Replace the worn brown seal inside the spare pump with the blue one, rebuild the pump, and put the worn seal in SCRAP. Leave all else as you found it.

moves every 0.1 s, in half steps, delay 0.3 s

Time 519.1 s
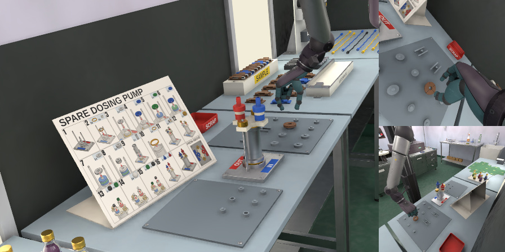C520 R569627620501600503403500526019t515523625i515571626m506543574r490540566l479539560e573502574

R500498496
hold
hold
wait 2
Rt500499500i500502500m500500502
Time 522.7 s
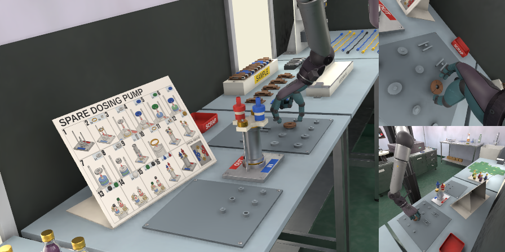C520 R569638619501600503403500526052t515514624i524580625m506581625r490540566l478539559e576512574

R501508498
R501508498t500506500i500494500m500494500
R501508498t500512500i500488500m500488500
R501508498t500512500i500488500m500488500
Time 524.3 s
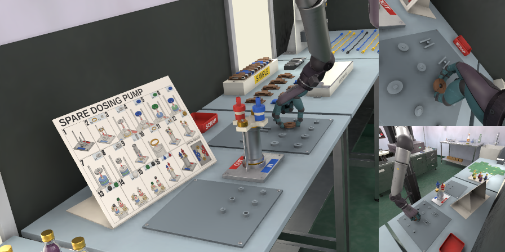C520 R569642620500600503403500526036t515521624i524572625m506573625r490540560l479539554e577515574

R495418502500502500500r500501499l500501499
R487400507499504502500e472416489
R469390515501508503500
R448388524502514505500r499501499l500501499
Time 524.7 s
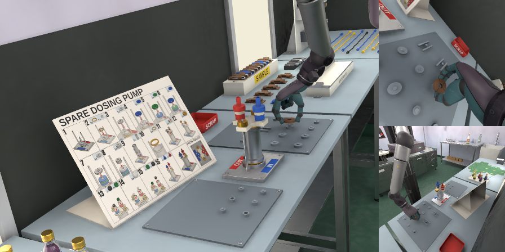C520 R569636619501600504403500526036t515521624i524572625m506573625r490541558l479540552e575511574

R429390534502518508500
R416392541501522510500
R410394544500524512500
R404398546503524511500
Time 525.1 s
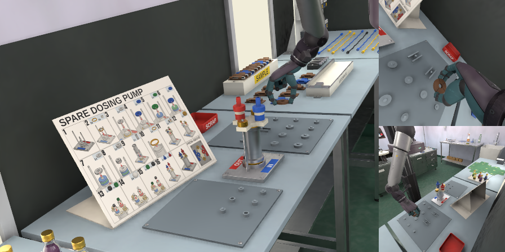C520 R563619623499600504405498531036t515521624i524572625m506573625r490542557l478541551e571497572

R402402547503524511500
R396410548505524512500
R393418551505526512500
R387426552505526512500
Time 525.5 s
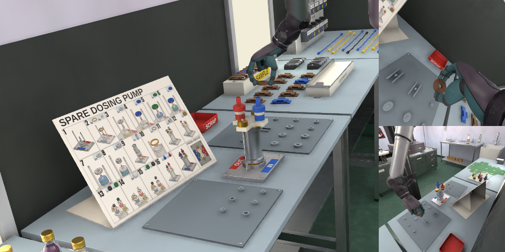C520 R546601631493600506411491544036t515521624i524572625m506573625r490542556l478541551e566482566

R383434552507528513500
R377444554508528511500e471510477
R376454556508528511500e471526482
R372464555508526511500
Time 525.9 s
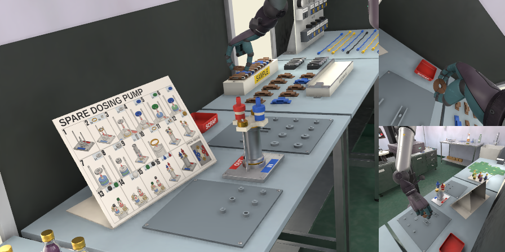C520 R530590639489599509418485555036t515521624i524572625m506573625r490542556l478541551e564478563

R375470553508526511500
R384476550509524509500
R399478543509522509500
R422482535508516507500
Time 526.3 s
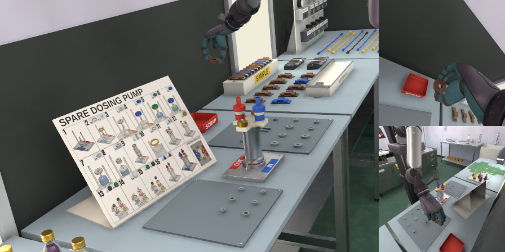C520 R507583649484598515429478567036t515521624i524572625m506573625r490542556l478541551e559483560

R445488522506512506500
R469492511
R486496504
hold
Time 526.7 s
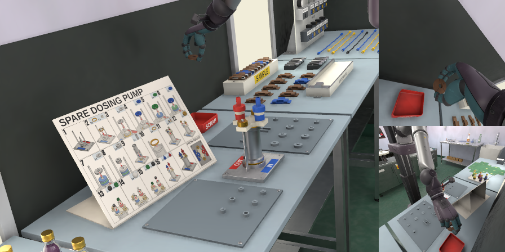C520 R493580656483596520437473573036t515521624i524572625m506573625r490542556l478541551e556493559

hold
hold
hold
hold
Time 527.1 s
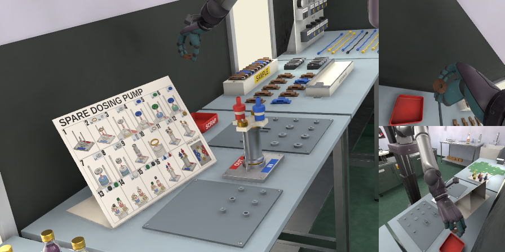C520 R491579657482596521438472574036t515521624i524572625m506573625r490542556l478541551e556495558

hold
hold
R506498497
hold
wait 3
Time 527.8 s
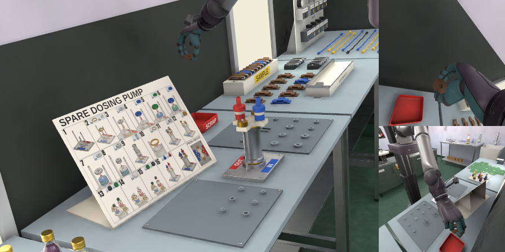C520 R491580657482596521438472574036t515521624i524572625m506573625r490542556l478541551e556495558

R504500497
R504508497e501512498
R504518497e498526499
R504532497e499538497
R502544496e498552499
R502558496e498564499
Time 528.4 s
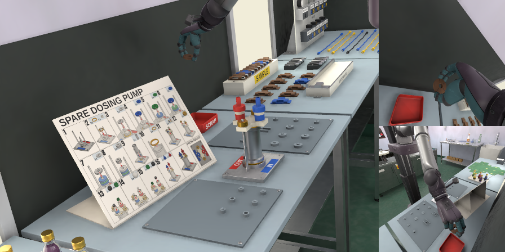C520 R491580657482596521438472574036t515521624i524572625m506573625r490542556l478541551e556496558

R502570496e500574500
R504572497e501576503
R504570497e501574503
R504564497e500570500
